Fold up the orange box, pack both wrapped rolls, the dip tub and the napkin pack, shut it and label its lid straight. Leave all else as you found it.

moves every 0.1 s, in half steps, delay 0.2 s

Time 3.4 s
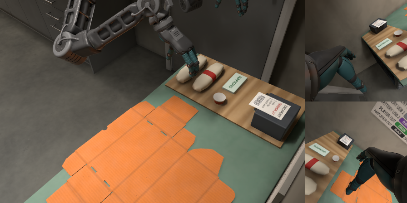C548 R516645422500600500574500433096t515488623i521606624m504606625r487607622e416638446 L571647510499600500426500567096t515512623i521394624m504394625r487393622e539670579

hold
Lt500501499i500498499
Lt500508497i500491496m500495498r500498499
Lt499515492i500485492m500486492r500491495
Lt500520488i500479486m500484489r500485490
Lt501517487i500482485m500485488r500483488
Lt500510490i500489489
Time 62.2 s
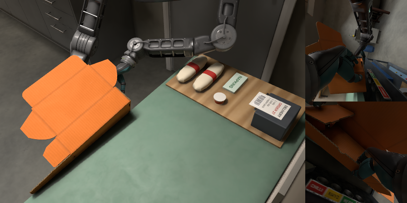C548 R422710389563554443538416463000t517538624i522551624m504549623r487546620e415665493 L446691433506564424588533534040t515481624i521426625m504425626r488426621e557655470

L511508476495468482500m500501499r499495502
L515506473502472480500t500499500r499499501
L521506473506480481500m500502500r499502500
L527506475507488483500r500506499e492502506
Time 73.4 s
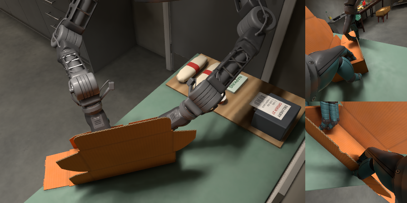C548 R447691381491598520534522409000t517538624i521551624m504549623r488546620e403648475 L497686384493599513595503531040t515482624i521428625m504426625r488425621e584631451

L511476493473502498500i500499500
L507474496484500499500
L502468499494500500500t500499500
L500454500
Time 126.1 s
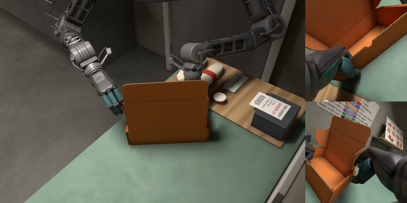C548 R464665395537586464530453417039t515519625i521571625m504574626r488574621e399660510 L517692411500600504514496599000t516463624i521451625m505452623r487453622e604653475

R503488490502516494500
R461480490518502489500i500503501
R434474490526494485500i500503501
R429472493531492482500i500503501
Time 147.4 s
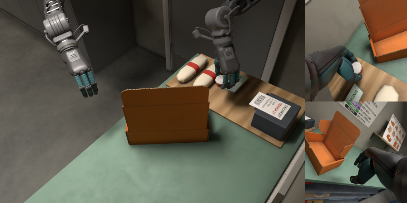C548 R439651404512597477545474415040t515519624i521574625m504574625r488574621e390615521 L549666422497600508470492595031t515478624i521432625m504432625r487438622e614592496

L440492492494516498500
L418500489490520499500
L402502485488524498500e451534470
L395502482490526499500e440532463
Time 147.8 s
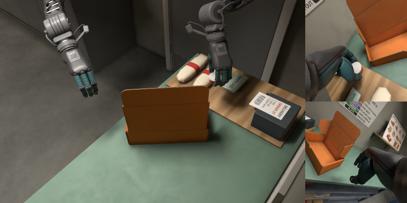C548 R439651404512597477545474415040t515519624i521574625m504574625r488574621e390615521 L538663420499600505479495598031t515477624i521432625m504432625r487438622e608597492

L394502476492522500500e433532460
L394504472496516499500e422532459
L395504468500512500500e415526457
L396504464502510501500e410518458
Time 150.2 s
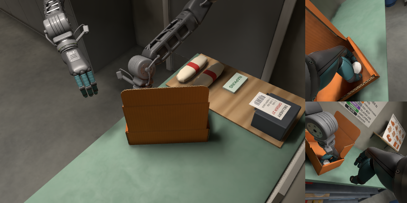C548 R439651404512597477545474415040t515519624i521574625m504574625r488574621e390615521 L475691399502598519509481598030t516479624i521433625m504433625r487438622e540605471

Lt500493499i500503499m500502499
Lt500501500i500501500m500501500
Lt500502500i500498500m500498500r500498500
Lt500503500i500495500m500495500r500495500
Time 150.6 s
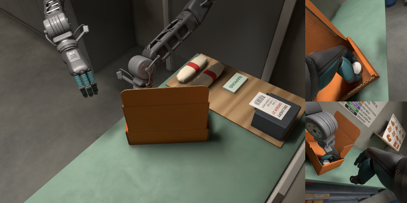C548 R439651404512597477545474415040t515519624i521574625m504574625r488574621e390615521 L475691399502598519509481598032t515480624i521433624m504433625r487438622e540605471

Lt500508500i500487501m500486500r500486500
Lt500509500i500484501m500486500
Lt500507500i500482501m500486501r500488500
Lt500502500i500483501m500489501r500493500
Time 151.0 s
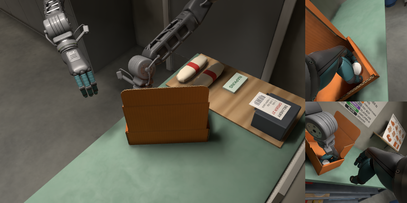C548 R439651404512597477545474415040t515519624i521574625m504574625r488574621e390615521 L474691399502598519509481598046t515488624i521429624m504424624r487426622e540605471

Lt500497500i500484500m500491501
Li500485500
Li500487500m500495501
Li500490501m500497502
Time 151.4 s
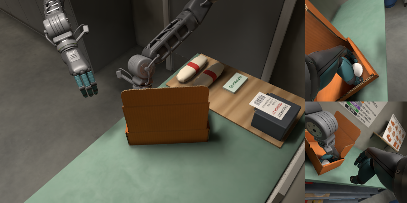C548 R439651404512597477545474415040t515519624i521574625m504574625r488574621e390615521 L474690399501598518509481598056t515488624i521418624m504416624r487419622e541606471

L505504504
L505492506i500493501m500499502
L505482506i500496500m500501501
L501474504i500504500m500504500e519494493
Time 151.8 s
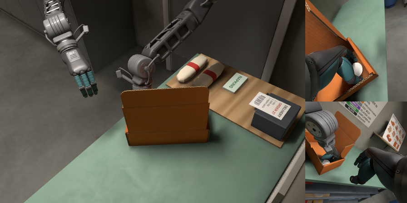C548 R438651404512597477545474415040t515519624i521574625m504574625r488574621e390615521 L474690399502598519509481598060t515487624i521410626m504414626r487419622e542606471

L499478504i500508500m500505499
L500488500i500508500
hold
hold
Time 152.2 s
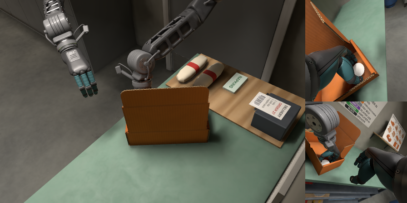C548 R439651404512597477545474415040t515519624i521574625m504574625r488574621e390615521 L475685400502598519509481598054t515487624i521417626m504418626r487419622e545605470

hold
L498462499496500501500t500507501i500494500m500493500r500493500
L498426499489500501500
L503420505483500501500t500507500
L504434514482500503500t500502500
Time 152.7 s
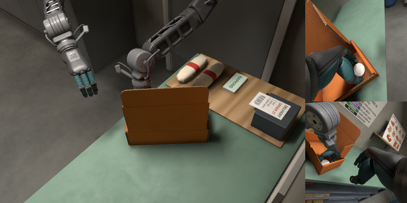C548 R438651404512597477545474415040t515519624i521574625m504574625r488574621e390615521 L474680400501599517509483598060t515490625i521416626m504415626r487415622e549605470

L507454517487500502500
L515474513492498500500
L526486512494498498500e537500503
L539492516496498501500
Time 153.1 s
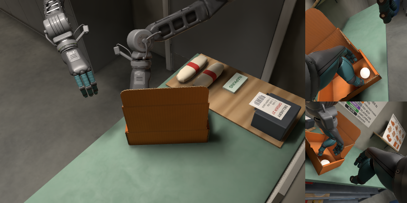C548 R439651404512597477545474415040t515519624i521574625m504574625r488574621e390615521 L476667402500600505509495599067t515494625i521413626m504412626r487412622e558606471

L566492524496494501500
L590492534496492499500
L603492540496492499500
L605492541496490499500e599488539
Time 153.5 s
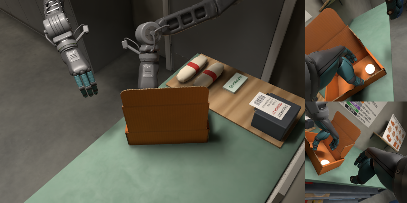C548 R438651404512597477545474415040t515519624i521574625m504574625r488574621e390615521 L487665406500600501505499600067t515494625i521413626m504412626r487412622e573607475

L601492539496490499500e593480537
L596492540496490499500
L588494546496484499500
L580496554494478498500
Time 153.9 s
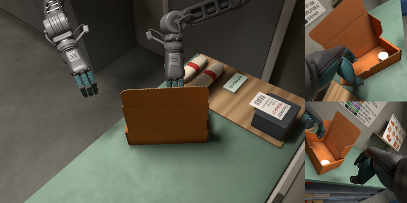C548 R439651404512597477545474415040t515519624i521574625m504574625r488574621e390615521 L509663414500600498498502600067t515494625i521413626m504412626r487412622e593604484

L563498559492472498500
L550500563491466495500
L541502563491464495500e513508533
L541502563491464495500e511508531
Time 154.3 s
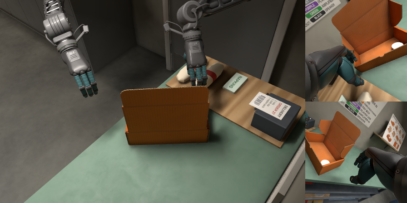C548 R439651404512597477545474415040t515519624i521574625m504574625r488574621e390615521 L526662426502600493480507598067t515494625i521413626m504412626r487412622e603603494

L541502563491462495500e507510531
L541502565493462496500
L538502560493466496500
L536506553493470496500
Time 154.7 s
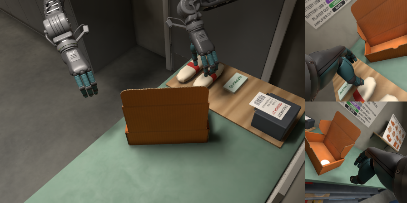C548 R439651404512597477545474415040t515519624i521574625m504574625r488574621e390615521 L535662440507599487454515587067t515494625i521413626m504412626r487412622e606605502

L528514540495476496500
L517524526497484497500
L509540513499492498500
L504550507
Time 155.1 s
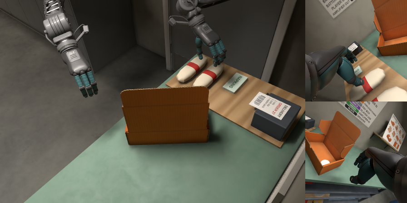C548 R439651404512597477545474415040t515519624i521574625m504574625r488574621e390615521 L542665450512598485437520575067t515494625i521413626m504412626r487412622e606607507

L501536502
hold
hold
hold
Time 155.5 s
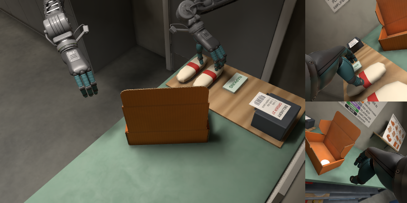C548 R438651404512597477545474415040t515519624i521574625m504574625r488574621e390615521 L543673451514598485436521574067t515494625i521413626m504412626r487412622e604609509

L500522500500496500500t500506500i500493500m500494500r500493500e493504496
L502542499500492500500
L502548501i500495500
L502544501
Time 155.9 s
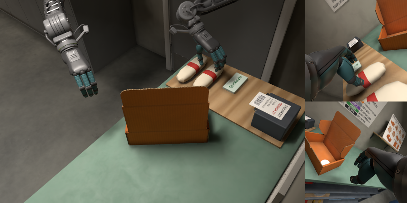C548 R439651404512597477545474415040t515519624i521574625m504574625r488574621e390615521 L543674451514598485435521573069t515495625i521411626m504411626r487411622e604609508

L502546501
L500546500
L499530502
hold
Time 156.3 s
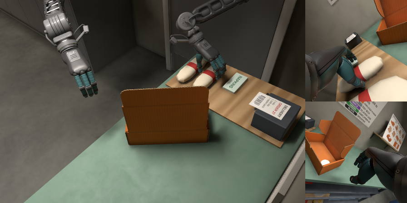C548 R439651404512597477545474415040t515519624i521574625m504574625r488574621e390615521 L544686451514598485433521572079t515500625i521406626m504406626r487405622e599612510

hold
hold
Lt500497500i500505500m500506500r500505500
Lt500491500i500511500m500512500r500511500
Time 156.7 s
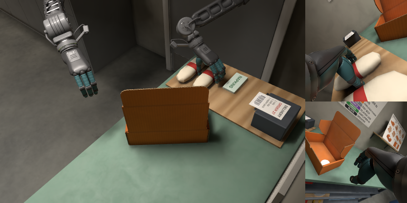C548 R439651404512597477545474415040t515519624i521574625m504574625r488574621e390615521 L544688451514598485433521572079t515500625i521406626m504406626r487405622e599613510

Lt500491500m500512500r500511500
Lt500491500i500510500m500512500r500511500
Lt500491500i500510500m500505500r500505500
Lt500504500i500504500m500505500r500505500
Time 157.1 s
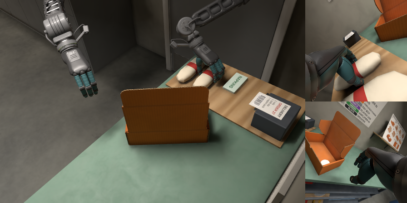C548 R439651404512597477545474415040t515519624i521574625m504574625r488574621e390615521 L544688452514598485433521572058t515491625i521417626m504420626r487418622e599613510

Lt500499499m500502499r500506500
Lt501490499i500505499m500504499
Lt501479498i500508499m500504499
Lt501478498i500510499m500505499r500504499
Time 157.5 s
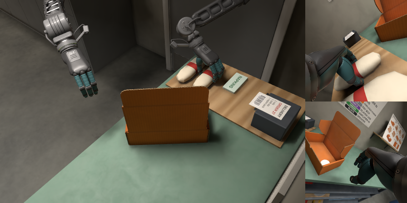C548 R439651404512597477545474415040t515519624i521574625m504574625r488574621e390615521 L544688451514598485433521572055t515492624i521421626m504422625r487424622e599613510

Lt501476497i500513498m500508498
Lm500509498
hold
hold
hold
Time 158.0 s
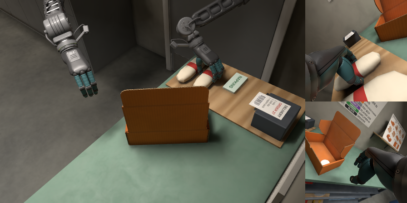C548 R439651404512597477545474415040t515519624i521574625m504574625r488574621e390615521 L544688451514598485433521572053t516490625i521422625m504423625r487425622e599613510

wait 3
L498458499t499477497e513490491
L498416499e524480489
L499400498e526476489
L499406498e520480489
L497428497e514486490
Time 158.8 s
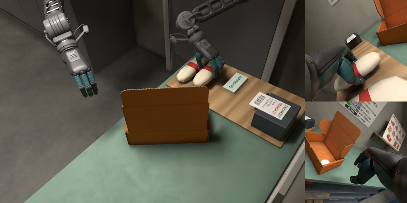C548 R439651404512597477545474415040t515519624i521574625m504574625r488574621e390615521 L543677451514598485433521572053t515490625i521422625m504423625r487425622e603609508

L497452495500502500500
L493468488502506501500
L487476479504510501500
L477486466504520501500
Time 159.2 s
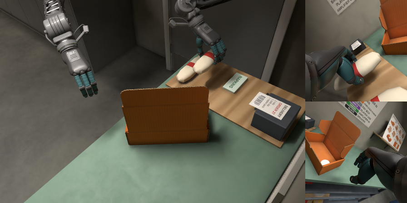C548 R439651404512597477545474415040t515519624i521574625m504574625r488574621e390615521 L543663451514598485434520572053t515490625i521422625m504423625r487425622e606607506

L469496453506528502500
L465502445507532504500
L462502440509534505500
L462502438509536505500e496486465
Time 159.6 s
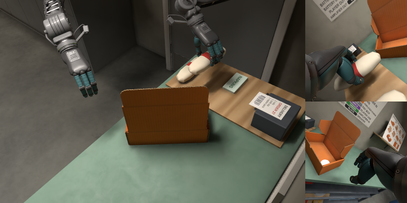C548 R439651404512597477545474415040t515519624i521574625m504574625r488574621e390615521 L537661442510599487447517583053t515490625i521422625m504423625r487425622e605606501

L462502438507536504500e495484463
L464502439507536504500
L462504440507534504500
L459504442505532504500
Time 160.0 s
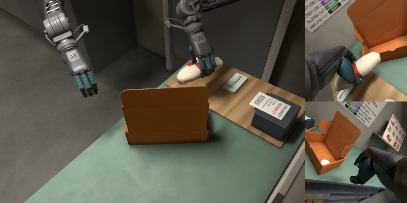C548 R439651404512597477545474415040t515519624i521574625m504574625r488574621e390615521 L529662429505600491471510595053t515490625i521422625m504423625r487425622e603603494

L456502445503528505500
L453502450495520503500
L449502455487514500500
L434504455481510500500e449518474
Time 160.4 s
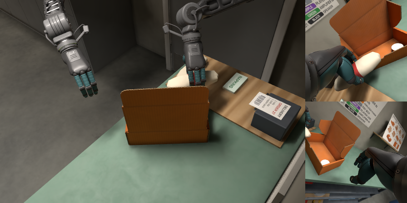C548 R439651404512597477545474415040t515519624i521574625m504574625r488574621e390615521 L519663417501600494493506600053t515490625i521422625m504423625r487425622e598603487

L422504449475506501500e435522472
L415504444470506501500e424526475
L418506448471506499500e422522480
L439508460477504499500e440516486
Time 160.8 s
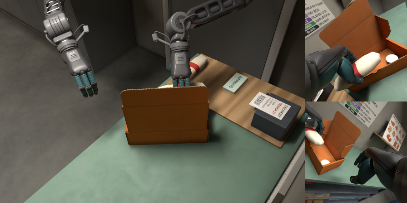C548 R439651404512597477545474415040t515519624i521574625m504574625r488574621e390615521 L507663407500598481499519598053t515490625i521422625m504423625r487425622e588607483

L461508471485502502500e459510491
L481514481491502501500t498477496m501507499r501504499e474506496
L490518484
L495526484498500499500
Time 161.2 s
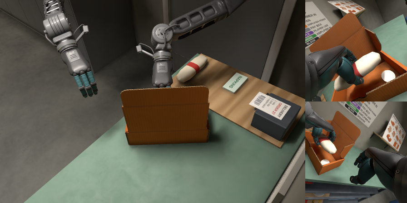C548 R439651404512597477545474415040t515519624i521574625m504574625r488574621e390615521 L492665397499593464502536593053t515490625i521422625m504423625r487425622e574610479

L496534484
L501546484
L501556484t501476497i499511498r500503499
L501558484
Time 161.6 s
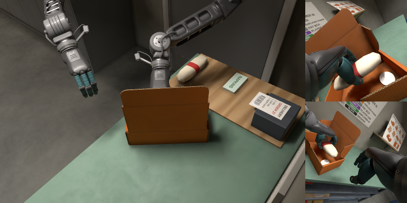C548 R439651404512597477545474415040t515519624i521574625m504574625r488574621e390615521 L491672394499593463503537593053t513491624i521423625m505423625r488424622e569612479

L500556487e470504497
L500552492
L502544492
L501526498
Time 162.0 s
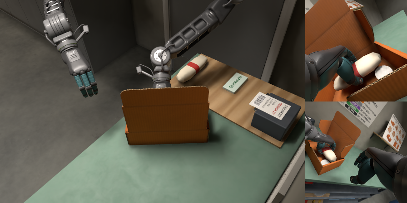C548 R438651404512597477545474415040t515519624i521574625m504574625r488574621e390615521 L491684390499593463503537593053t514491624i521423625m505423626r488424621e562613479

L500510500
Lt503477497i500513498m499509498r500502500
hold
Lt502483499i500509499m500506499
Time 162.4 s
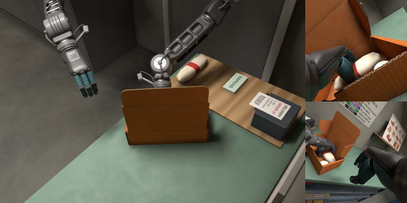C548 R439651404512597477545474415040t515519624i521574625m504574625r488574621e390615521 L491688389499593463503537593053t513490624i520422625m505423626r488424621e560613479

Lt501494500i500503500m501502500r500501500
Lt500501500i500499500m501499500r500499500
Lt500503500i500497500m500497500r500497500
Lt500505500i500495500m500495500r500495500
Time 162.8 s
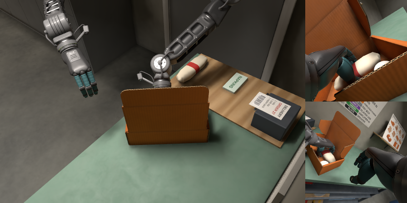C548 R439651404512597477545474415040t515519624i521574625m504574625r488574621e390615521 L491688389499593463503537593054t513491624i521422626m504422626r487423621e560613479

Lt501507500i500492500m500490499r500490500
Lt502508500i500494500m500489499r500492500
Lt503508500i500497500m500489499
Lt503510500m499489499
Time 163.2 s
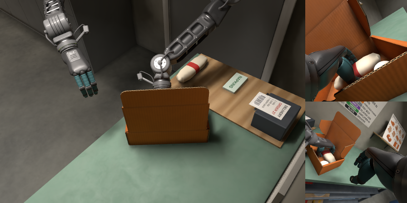C548 R439651404512597477545474415040t515519624i521574625m504574625r488574621e390615521 L491688389499593464502537593059t513490624i521413626m504418625r487414621e560613479

Lt504511500
L502506501t504512500m499490500
Lt504513500m499490500
Lt504513500m499490500
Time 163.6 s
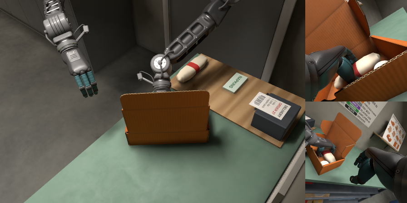C548 R439651404512597477545474415040t515519624i521574625m504574625r488574621e390615521 L491688389499593463503537593061t514490624i521413626m504416624r487413621e560613479

Lt504514500m499490501
L502504501t505515499m500489500
L499486502t505516499
L497468503t503511499i500499500m500494500
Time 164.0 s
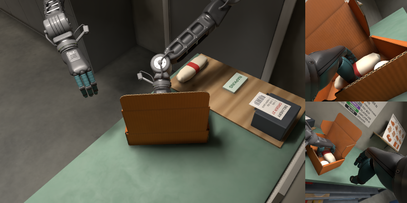C548 R439651404512597477545474415040t515519624i521574625m504574625r488574621e390615521 L491688389499593463503537593063t515491625i521413626m504414625r487413621e560613479

L498470499t498491500i500503500m500505500
Lt498478500i500507500m500511500
Lt499472499i500511500m500511500
Lt500479498i500510499
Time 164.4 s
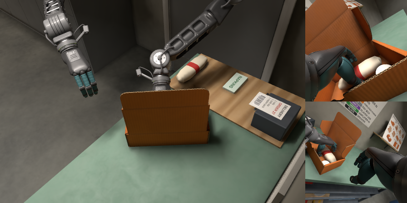C548 R439651404512597477545474415040t515519624i521574625m504574625r488574621e390615521 L490683390499593463502537593063t516493625i521416626m504413625r487413621e562613479

Lt499502500i500502500m500502500r500503500
L508502507494502500500i500504500m500505500r500512500
L523504515487506500500r500512500
L530506524485508502500m500505500r500505500
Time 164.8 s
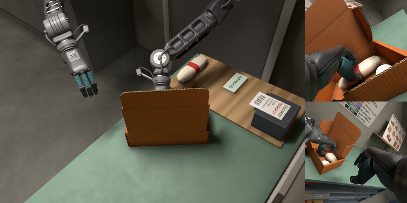C548 R438651404512597477545474415040t515519624i521574625m504574625r488574621e390615521 L491683390499592461503539592046t515482624i521424625m504420625r487417621e563613480

L532506525485508502500m500505500r500504500e543502517
L523504513487506500500t500494500i500502500m500501500
L515504498492504500500t501487499i500506499m500501500
L507504485t501479496i500511498m500503499
